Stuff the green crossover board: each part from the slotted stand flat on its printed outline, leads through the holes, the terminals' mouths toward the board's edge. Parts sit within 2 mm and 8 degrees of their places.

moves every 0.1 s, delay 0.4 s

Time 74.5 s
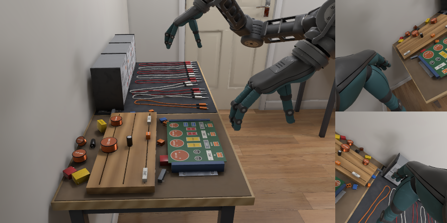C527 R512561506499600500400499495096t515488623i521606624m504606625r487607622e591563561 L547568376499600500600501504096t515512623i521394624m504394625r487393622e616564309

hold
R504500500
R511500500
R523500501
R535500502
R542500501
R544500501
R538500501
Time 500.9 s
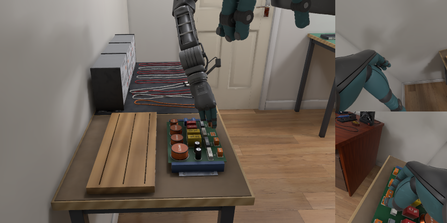C527 R534612445525597501504500400008t515530624i515561625m506546563r490543556e515519545 L529513335499600500590501544096t515512623i521394624m504394625r487393622e618510301

hold
R500500500
hold
R499501500500500501500
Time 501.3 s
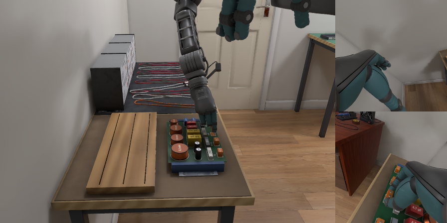C527 R534614445525597501504500400008t515530624i515561625m506546563r490543556e516520545 L529513335499600500590501544096t515512623i521394624m504394625r487393622e618509302

R500502500500500502500
R500503500e506505502
R500502500e507505503
R500502501e506505502
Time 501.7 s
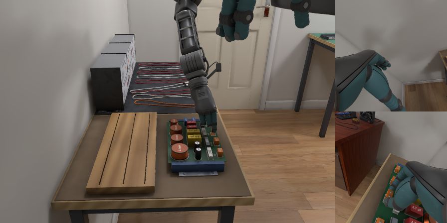C527 R534614445524597501504500400008t515530624i515561625m506546563r490543556e516520545 L529513335499600500590501544096t515512623i521394624m504394625r487393622e618509302

R500502500e503503501
Re504504501
R500502500
R500502500
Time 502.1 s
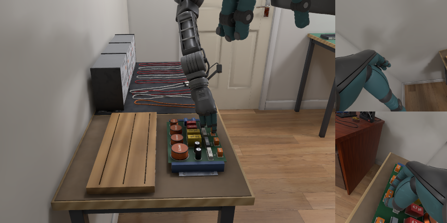C527 R534615445523597501503500400008t515530624i515561625m506546563r490543556e519522546 L529513335499600500590501544096t515512623i521394624m504394625r487393622e618509302

R500502500
Rt502514496i502488497
hold
R500500500
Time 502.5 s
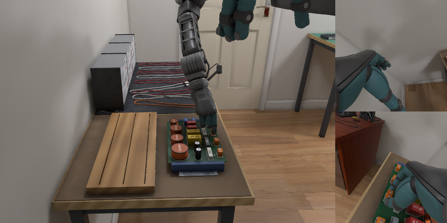C527 R534616445523597501503500400008t515530624i515561625m506546563r490543556e520523546 L529513335499600500590501544096t515512623i521394624m504394625r487393622e618509301

hold
hold
R500501500
R500503500
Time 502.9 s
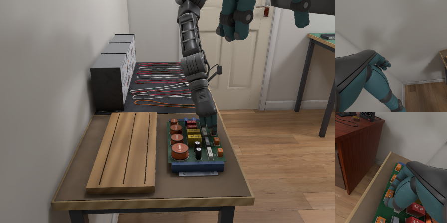C527 R534616445523597501503500400008t515531624i516562626m506546563r490543556e520523546 L529513335499600500590501544096t515512623i521394624m504394625r487393622e618509301

R500503500
R500502500t501510497i501490497
Rt500503499i500497499
R500501500t500499500i500501500
Rt500497500i500503500
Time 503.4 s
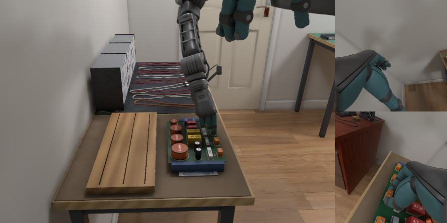C527 R534617445523597501503500400008t515531624i516562626m506546563r490543556e520524546 L529513335499600500590501544096t515512623i521394624m504394625r487393622e618509302

R500501500t500495500i500505500
Rt500494500i500507500m500498504r500499504
Rt500497501i500505500m500499504r500498506
Ri500502500m500500505r500498507
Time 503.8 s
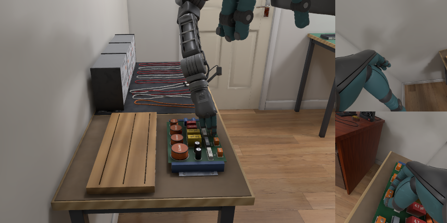C527 R534617445523597501503500400010t515529624i515563626m506546563r490543556e520524546 L529513335499600500590501544096t515512623i521394624m504394625r487393622e618509302

Rm500500506r500499505
Rm500498505r500500504
Rm500499504
Rm500500502
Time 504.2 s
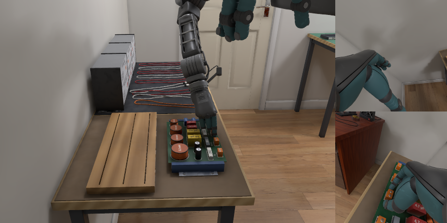C527 R534617445523597501503500400018t515524624i515570626m506544567r490541561e520524546 L529513335499600500590501544096t515512623i521394624m504394625r487393622e618509301

Rm500501502
hold
R500495500
R500487500
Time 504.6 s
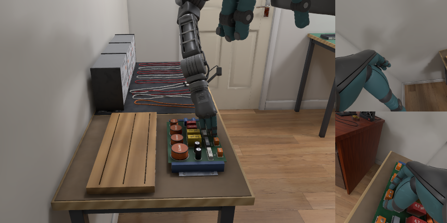C527 R534617445523597501503500400017t515525625i515570626m506543573r490541566e520524546 L529513335499600500590501544096t515512623i521394624m504394625r487393622e618509301

R500477500
R499467500
R495461495
R487459487
R482463480t500494500i500505500
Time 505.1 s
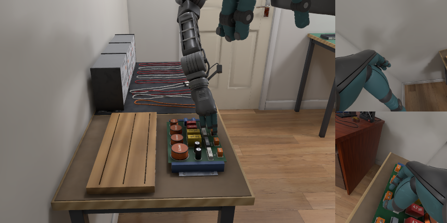C527 R534613445523597501503500400017t515525625i515570626m506544574r490541566e520521547 L529513335499600500590501544096t515512623i521394624m504394625r487393622e618509301

R480469478
R483477481e494506491
R487484486e497507493
R493491492
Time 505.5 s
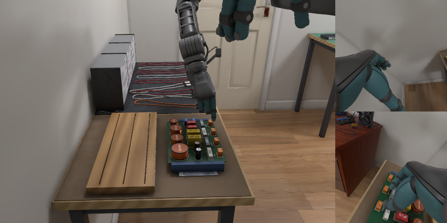C527 R530597441522597501504500400019t515524625i515571626m506544574r490541566e518517548 L529513335499600500590501544096t515512623i521394624m504394625r487393622e618509301

R497496497
R499499499
hold
hold
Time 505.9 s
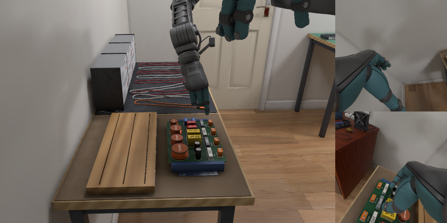C527 R525590435523597501504500400026t515519625i515575626m506544574r490541566e516519545 L529513335499600499590501544096t515512623i521394624m504394625r487393622e618509302

hold
hold
hold
hold
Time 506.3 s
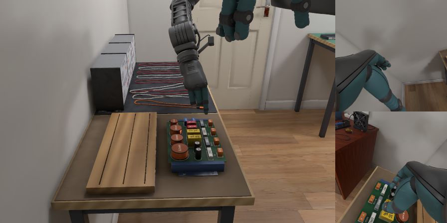C527 R524589435523597501504500400026t515519625i515575626m506544574r490541566e516519545 L529513335499600500590501544096t515512623i521394624m504394625r487393622e618509302

hold
hold
hold
hold
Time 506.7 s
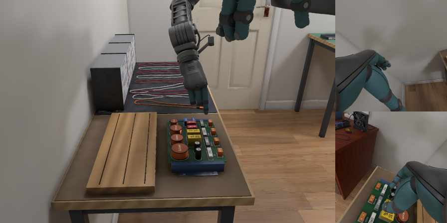C527 R524589435523597501504500400026t515519625i515575626m506544574r490541566e516519545 L529513335499600500590501544096t515512623i521394624m504394625r487393622e618509302

done
